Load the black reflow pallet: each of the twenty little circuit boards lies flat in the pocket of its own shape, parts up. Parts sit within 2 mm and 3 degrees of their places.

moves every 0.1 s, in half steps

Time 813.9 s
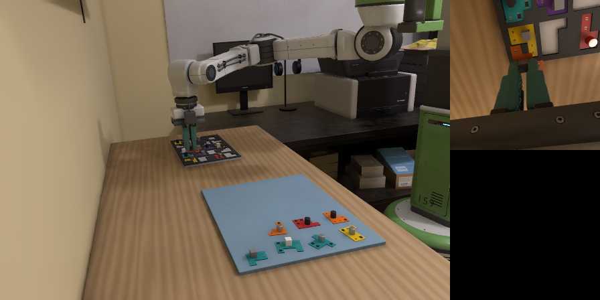C519 R465590522500600499595500530011e531523576

R466502608e523500534
R464504607502502500500e518504525
R463504609e517504521
R466508606e510502514
R469512602e507506509
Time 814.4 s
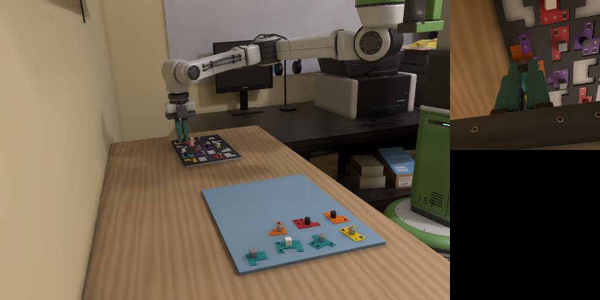C519 R456592550500600500596500529011e535523582

R472514583e504510503
R480520560e498512498
R488520533
R496510513
hold
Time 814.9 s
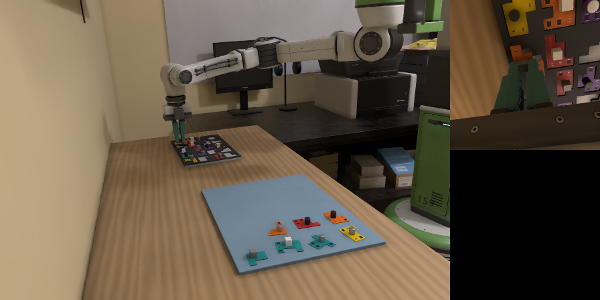C519 R452596561500600500596500530011e535526582

R500498500500502500500
hold
R500502498
R500512498
R500522500
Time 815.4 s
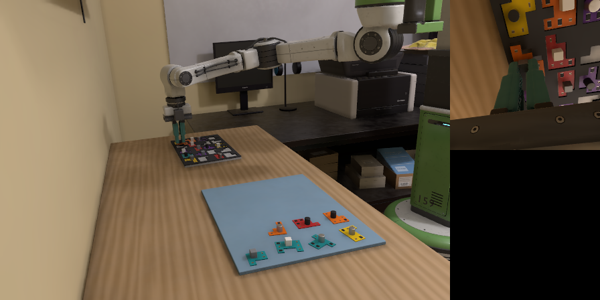C519 R452597561500600500596500529011e535526582

R500522500
R500516500
hold
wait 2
R500500500500500500510
R500500500500500500508
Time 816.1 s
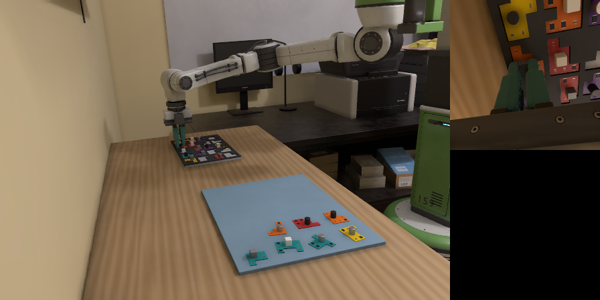C519 R452600561500600500596500529011e535529581

hold
hold
hold
hold
R502494500
R502478500
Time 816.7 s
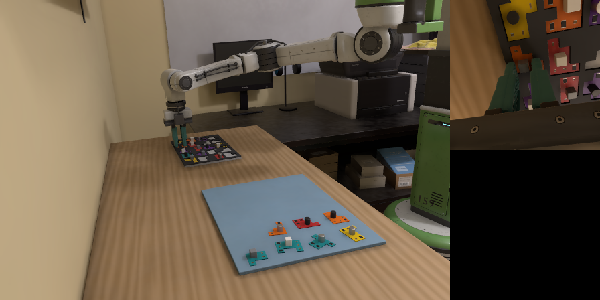C519 R452600561500600500596500529019e535529581

R502460498
R507458483
R516466462500502500500e507476509
R530478430e503480507
R542486408500504500500e503490505
